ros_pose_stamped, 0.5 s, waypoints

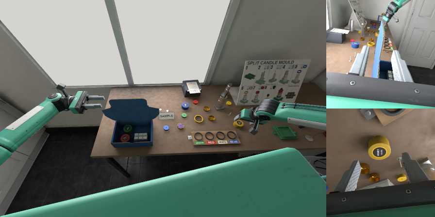R 413 -551 86, 30 -16 -94, 50 87 1, 74. L 593 200 234, -19 -98 0, -98 19 0, 40. Base. Head -12 52. Camera 128 -17 708, 60 -13 -79, -21 -98 0
right_pose: {position: {x: 0.4134, y: -0.5514, z: 0.0863}, orientation: {x: 0.256, y: 0.951, z: -0.042, w: 0.166}}
right_gripper: {position: 0.0742}
left_pose: {position: {x: 0.5928, y: 0.1998, z: 0.2345}, orientation: {x: 0.450, y: -0.544, z: 0.451, w: 0.547}}
left_gripper: {position: 0.0400}
base: {forward: 0.0000, left: 0.0000, turn_left: 0.000}
head: {pan: -0.211, tilt: 0.907}

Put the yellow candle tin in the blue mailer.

right_pose: {position: {x: 0.4337, y: -0.5677, z: 0.0213}, orientation: {x: 0.259, y: 0.951, z: -0.047, w: 0.162}}
left_pose: {position: {x: 0.5929, y: 0.1997, z: 0.2344}, orientation: {x: 0.449, y: -0.543, z: 0.451, w: 0.547}}
base: {forward: 0.0000, left: 0.0001, turn_left: 0.000}
head: {pan: -0.210, tilt: 0.907}
